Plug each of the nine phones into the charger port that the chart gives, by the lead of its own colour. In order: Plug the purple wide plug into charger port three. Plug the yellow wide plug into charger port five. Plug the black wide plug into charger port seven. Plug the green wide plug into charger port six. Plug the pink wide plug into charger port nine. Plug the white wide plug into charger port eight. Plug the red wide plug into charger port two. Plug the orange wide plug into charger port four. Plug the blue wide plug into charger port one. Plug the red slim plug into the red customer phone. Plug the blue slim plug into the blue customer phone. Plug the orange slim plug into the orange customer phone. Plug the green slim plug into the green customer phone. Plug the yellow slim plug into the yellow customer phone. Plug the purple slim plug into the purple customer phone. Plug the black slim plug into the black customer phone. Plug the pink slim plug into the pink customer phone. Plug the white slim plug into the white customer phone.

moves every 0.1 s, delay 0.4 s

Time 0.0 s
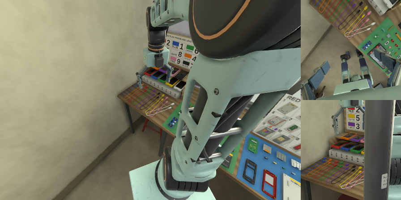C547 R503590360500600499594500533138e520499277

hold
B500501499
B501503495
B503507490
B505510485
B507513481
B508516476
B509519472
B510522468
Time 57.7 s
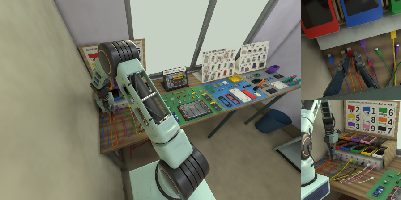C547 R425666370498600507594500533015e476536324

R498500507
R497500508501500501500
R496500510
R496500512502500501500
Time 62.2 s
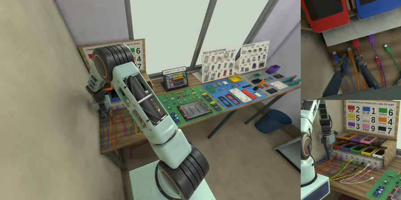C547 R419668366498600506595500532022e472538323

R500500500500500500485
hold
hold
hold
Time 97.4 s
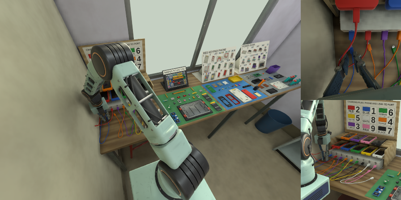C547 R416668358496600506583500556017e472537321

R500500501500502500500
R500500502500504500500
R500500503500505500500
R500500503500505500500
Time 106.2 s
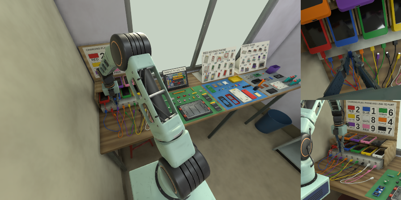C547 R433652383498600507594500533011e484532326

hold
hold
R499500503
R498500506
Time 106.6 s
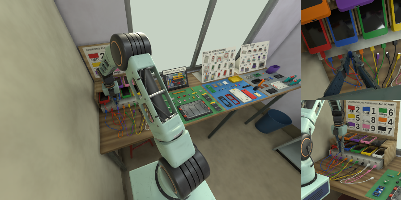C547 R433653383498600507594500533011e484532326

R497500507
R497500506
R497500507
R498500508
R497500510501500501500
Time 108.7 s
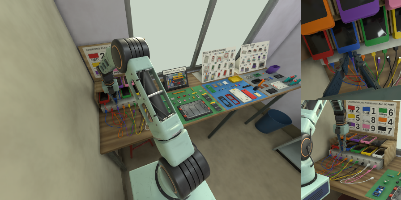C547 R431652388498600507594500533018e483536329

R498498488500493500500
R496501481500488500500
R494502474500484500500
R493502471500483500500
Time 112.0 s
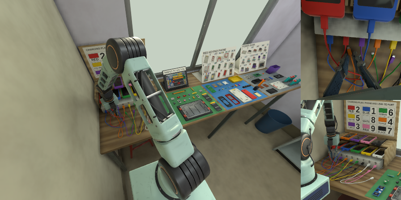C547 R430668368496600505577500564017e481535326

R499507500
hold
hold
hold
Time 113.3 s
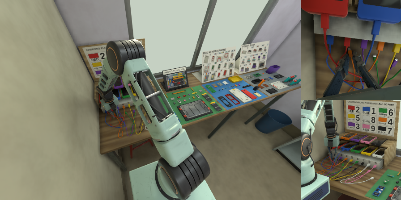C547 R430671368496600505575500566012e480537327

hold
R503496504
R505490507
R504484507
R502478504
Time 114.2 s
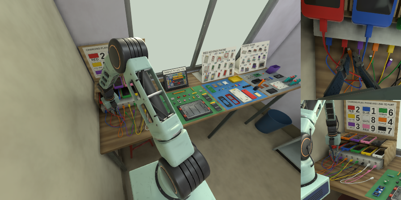C547 R431667370495600505575500566011e482535327

R489483519500509500500
R483484528500514500500
R480483534500517500500
R479482536501517500500
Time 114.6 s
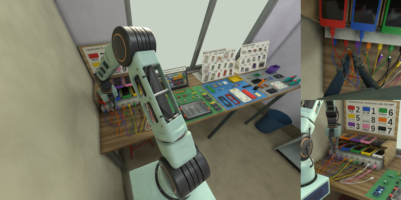C547 R431651371495600505576500565011e487528324

R481485531501515501500
R486489524501512501500
R491494517501507500500
R494498512501502500500
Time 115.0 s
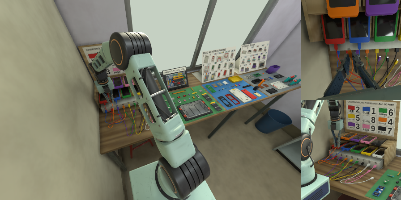C547 R426645380496600505585500553011e483532326

hold
R500500502
hold
hold
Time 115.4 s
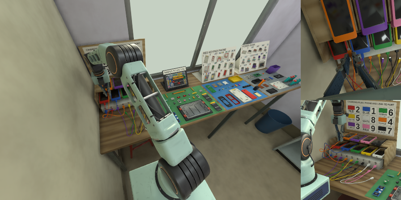C547 R419639393498600506594500534011e477541329

R499500503
R498499506
R498500507
R498500507
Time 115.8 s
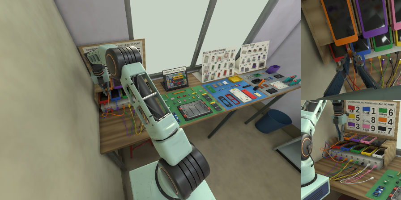C547 R417639395498600507594500533011e477542330

R497500507
R497500508501500500500
R497500509
R497500510502500501500
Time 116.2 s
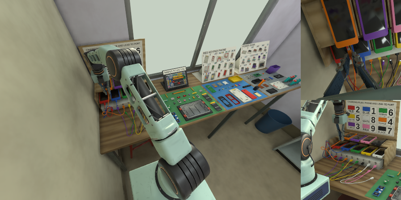C547 R417638397497600507594500533011e476544331

R497500509
hold
R499500502501500500500
R500500500
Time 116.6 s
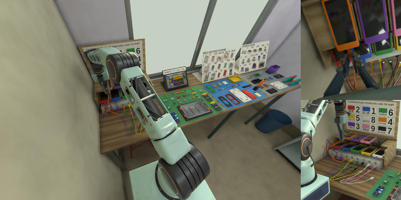C547 R416638400498600506594500533011e474549333

R500500499
hold
R500499500499500500500
hold
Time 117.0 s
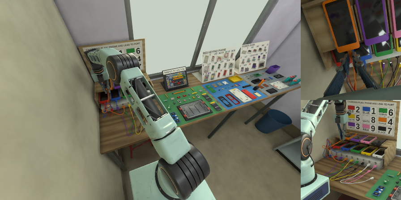C547 R416638401498600507594500533011e474549333

hold
R500500500500500500510
R500500500500500500507
hold
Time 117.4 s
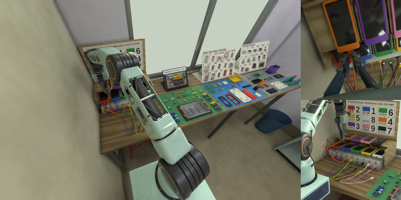C547 R416638401498600508594500533011e475548332

hold
R501499500
R501491500
R501484499
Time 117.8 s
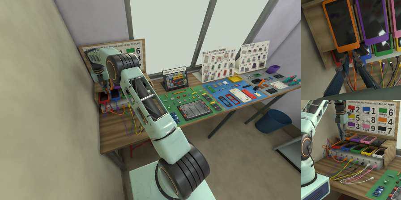C547 R416638401498600507594500533013e475549333

R505486495500499500500
R511495491500497500500
R521502485500494500500
R529506478500491500500
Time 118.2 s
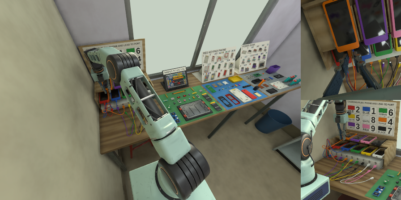C547 R416638401498600507594500533018e475548332

R533514475500490500500
R532522475499489500500
R532527474499489499500
R533529474499490499500
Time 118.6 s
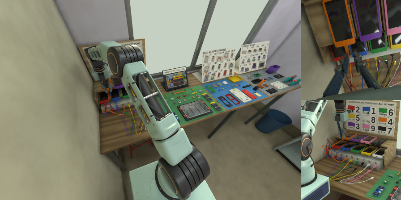C547 R421634397497600507593500538018e480539329

R531532475499491500500
R528534479499492500500
R520529485499494499500
R513522490500496499500
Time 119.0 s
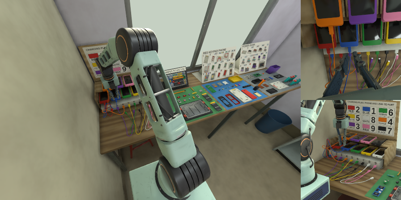C547 R435643385496600507585500552018e489528325

R507512494500498500500
hold
hold
hold
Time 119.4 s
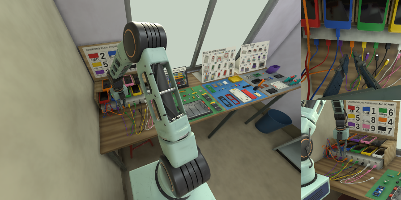C547 R446655376495600505579500562018e494526326

hold
hold
R507501495500499500500
R514503490500498499500
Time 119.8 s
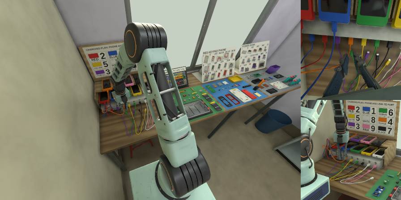C547 R449659374495600505577500564018e494527326

R514505490500498500500
R509508493
R505514497
R501518499
R500515500
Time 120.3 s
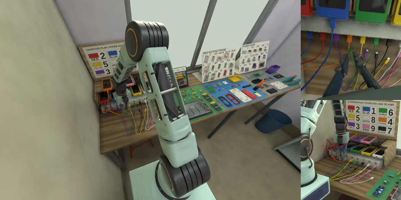C547 R452660372495600505576500565018e495525325

R499509501
R496503502
R493501503
R492500504
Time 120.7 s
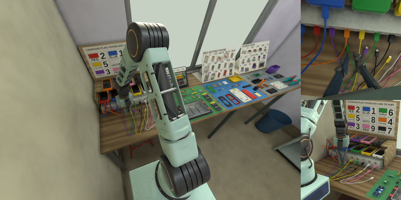C547 R454666370495600505576501566018e495527327

R493500504
R496500502
R498500501
hold
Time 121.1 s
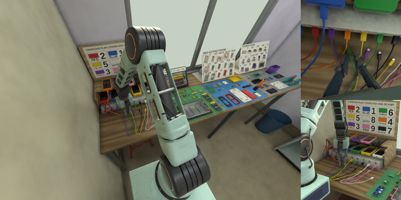C547 R453668371495600505576500565018e494529328

hold
hold
R501505500500498500500
R501510500500497500500
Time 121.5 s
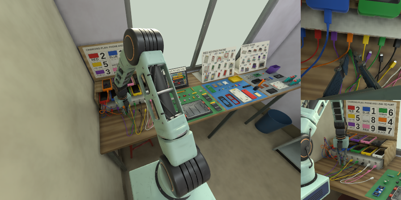C547 R450668372495600505576500566018e493530329

R500508500500498500500
hold
R500500500500499500497
hold
hold
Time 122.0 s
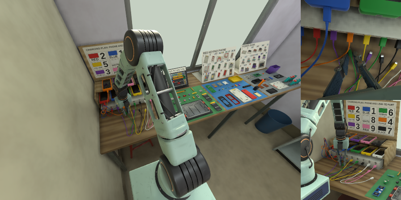C547 R451670372495600505574501567018e492532330

hold
hold
hold
hold
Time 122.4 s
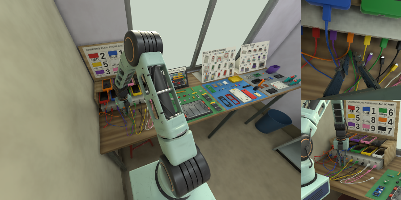C547 R451671372495600505573500568015e492532330

R500500500500500500503
R500500500500500500503
hold
hold
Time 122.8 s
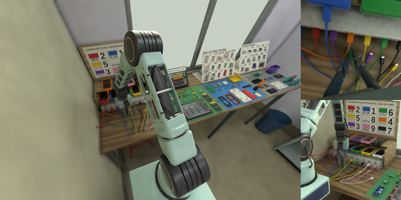C547 R451671372495600505573501568015e492532330

hold
hold
hold
R500500500500500500482
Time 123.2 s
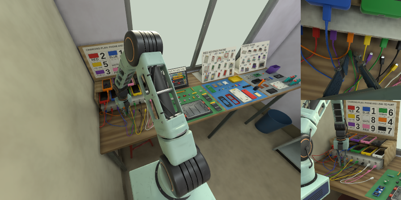C547 R451671372495600505573501568018e492532330

hold
hold
hold
hold
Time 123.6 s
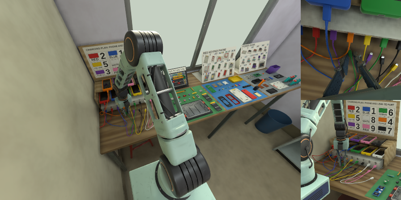C547 R451671372495600505573501568018e492532330

hold
hold
hold
R504496499
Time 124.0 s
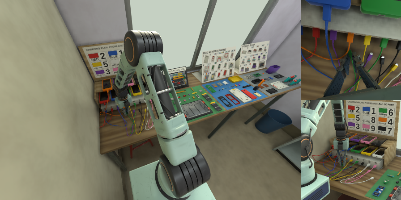C547 R451671372495600505573501568011e492532330

R508491497
R508487497
R505485498
R503481502500501499500
R501479504500502499500
R500484507500505500500
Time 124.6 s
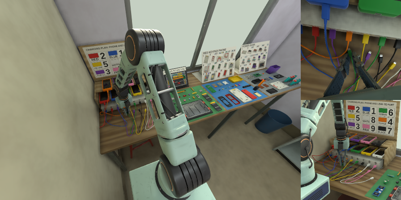C547 R452670372495600505573500568011e494530329

R501491510500509500500
R501492516500512500500e502501503
R501490520500515500500
R501489523500516501500
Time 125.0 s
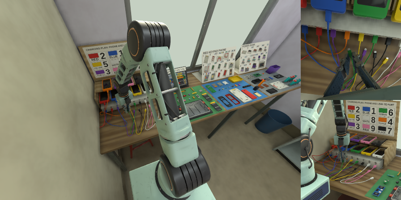C547 R454661372495600505574500567011e497525326

R501489522501516501500
R501492517501513500500
R500495512501510500500
R499498510500506500500
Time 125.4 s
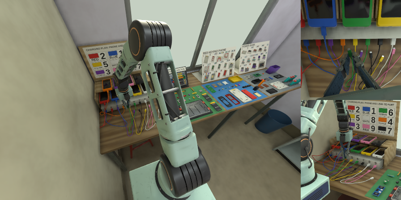C547 R454657379497600506585500553011e497526326

R499498510
R500499506
R500500502
hold
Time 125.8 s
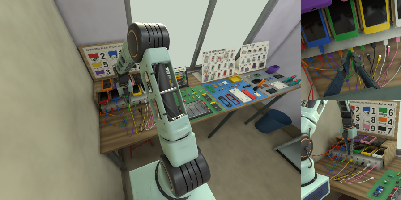C547 R455653386497600507594500535011e496527327

hold
R499500503
R498500506
R498501507
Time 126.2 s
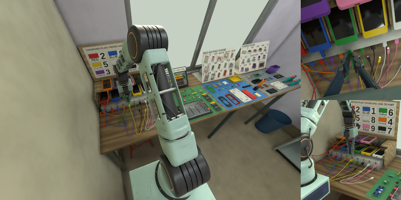C547 R454653389497600507594500533011e495528328

R498501507
R498500507
R497500508501500500500
R497500509
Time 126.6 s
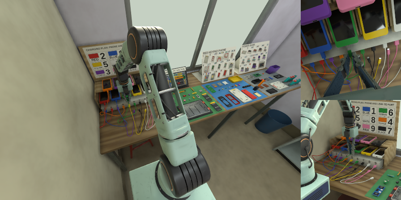C547 R454653391497600507594500533011e495529329

R497500510
R497500509502500501500
R498501506502500501500
R499500503
